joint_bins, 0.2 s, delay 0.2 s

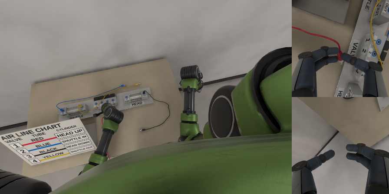R joints 23 -11 117 -35 -103 -68, 386 -408 1043, 32 -9 -94, 71 68 17, 25, tips 0 -21 130, 12 21 130, -12 20 130. L joints -32 -15 99 134 61 46, 405 155 936, 7 33 -94, 99 10 11, 4, tips 0 10 128, 12 -11 131, -12 -12 131. Torso joints 840. Base. Head -19 67. Camera 88 -20 1822, 38 -13 -92, -32 -95 0

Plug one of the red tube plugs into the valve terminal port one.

128 128 128 128 128 128 51 128 128 128 128 128 128 128 128 128 140 127 124 149 122 131 0 128 128 128 128 128 128 128 128 128 128 128 128 128 128 128
